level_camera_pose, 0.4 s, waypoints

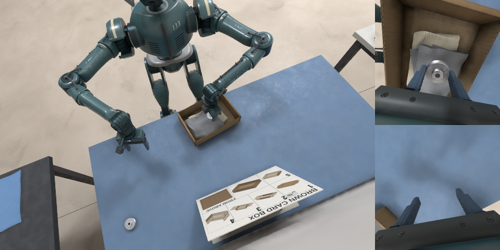R -329 844 287, 0 98 -18, -100 0 -3, 80. L 20 918 478, 0 100 0, 48 0 -88, 49. Base. Camera 1776, -10 90 42, 99 11 0
R418711322500598482400500497080 L505729369500600500548500412049 B500500500

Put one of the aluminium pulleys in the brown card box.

R418711322500598483400500498080 L504736369499600499547499412045
